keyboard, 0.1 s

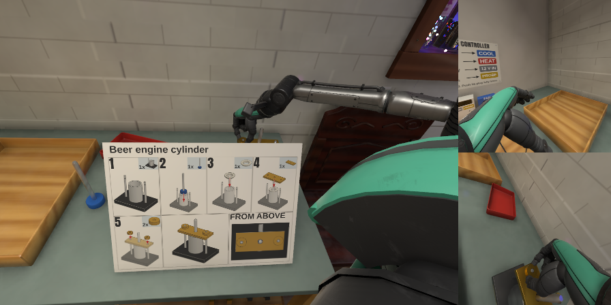R 69 413 545, 1 100 -1, -64 2 76, 11, tips 15 28 124, 16 64 125, 7 44 69, -10 41 62, -22 41 56. L -479 351 85, -9 67 73, 87 41 -27, 96, tips 15 12 123, 21 -106 124, 4 -106 125, -13 -107 122, -28 -104 102. Base. Head -41 37. Camera 555, 4 66 75, 100 -6 0

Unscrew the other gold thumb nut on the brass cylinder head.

R> x11 index 1 -1 0
